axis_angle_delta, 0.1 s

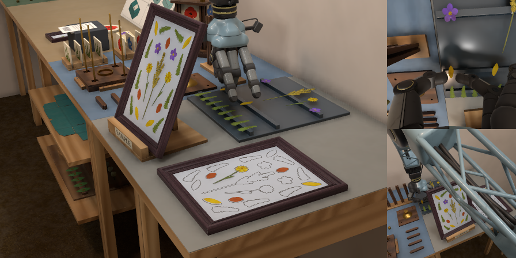R 789 223 35, -1 -1 -100, -4 -100 1, 15, tips 0 -20 158, 30 125 157, 0 19 160, -30 125 157. Camera 252 -1013 560, 30 85 -44, 93 -36 -4

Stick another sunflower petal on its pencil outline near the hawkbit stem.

position: -0.1 0.1 -1.2; rotation: -0.03 0.01 -1.00 0.5; gripper: 1.5; thumb: 0.0 0.0 0.0; index: 0.0 0.0 0.0; middle: 0.0 -0.1 0.0; ring: 0.0 0.1 0.0
